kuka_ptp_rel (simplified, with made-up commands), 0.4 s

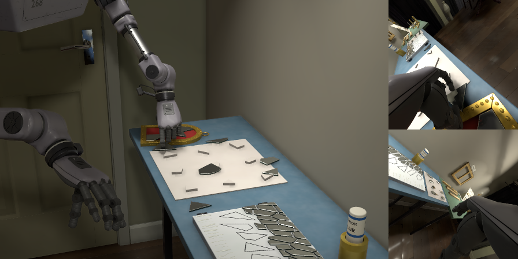R joints -34 8 132 159 48 -168, 331 -243 972, 25 -33 -91, 96 -1 27, 96, tips 15 -12 123, 26 105 124, 5 106 125, -16 106 122, -40 102 103. L joints -56 50 105 69 -27 -64, 94 447 824, -9 18 -98, -58 79 20, 17, tips 16 -24 108, 23 -69 109, 5 -43 72, -11 -40 64, -27 -38 58. Torso joints 702. Base. Camera 906 -954 1539, -41 83 -38, 90 45 -1

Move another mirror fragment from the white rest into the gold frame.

L: GRIP(10.0)
L: SET_thumb({thumb_x 0.0, thumb_y -6.1, thumb_z -1.0})
L: SET_index({index_x 0.0, index_y 6.9, index_z 0.6})
